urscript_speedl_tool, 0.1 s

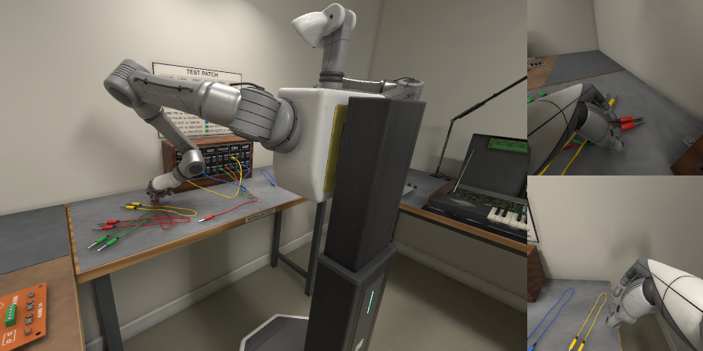R 251 117 1341, -25 97 -6, -22 0 98, 5, tips 17 35 122, 18 67 124, 7 46 80, -11 43 71. L -412 418 905, -31 85 43, 83 2 56, 5, tips 17 -35 122, 18 -67 124, 7 -47 80, -11 -43 71. Base. Camera 451, 2 32 95, 100 -6 0

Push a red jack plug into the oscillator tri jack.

speedl(in_tool([0.000, 0.000, 0.000, 0.00, 0.00, 0.00]), a=5) # right
rq_move(241) # right
set_thumb([0.000, 0.000, 0.000]) # right
set_index([0.000, 0.000, 0.000]) # right
set_middle([0.000, 0.000, 0.000]) # right
set_ring([0.000, 0.000, 0.000]) # right
speedl(in_tool([-0.024, 0.005, 0.063, 0.02, 0.01, 0.06]), a=5) # left
rq_move(242) # left
set_thumb([0.000, 0.000, 0.000]) # left
set_index([0.000, 0.000, 0.000]) # left
set_middle([0.000, 0.000, 0.000]) # left
set_ring([0.000, 0.000, 0.000]) # left
set_base([0.000, 0.000, 0.00])
